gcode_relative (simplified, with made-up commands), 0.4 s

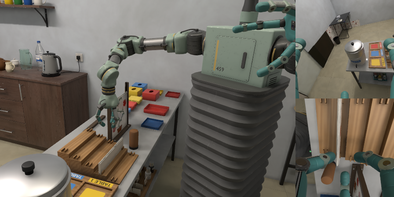R 426 -388 209, -1 1 -100, 7 -100 -1, 39, tips 0 -28 147, 23 14 146, -24 14 147. L 422 211 656, 74 -61 -29, -59 -79 15, 142, tips 0 82 147, 71 -41 147, -71 -41 147. Base. Camera 957 450 694, -64 -69 -34, -75 66 4

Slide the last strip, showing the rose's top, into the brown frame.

T1 G91 G1 X8.7 Y18.7 Z-46.8 A-0.2 B-0.2 C15.6 S39.3
T2 G91 G1 X0.2 Y0.4 Z-0.1
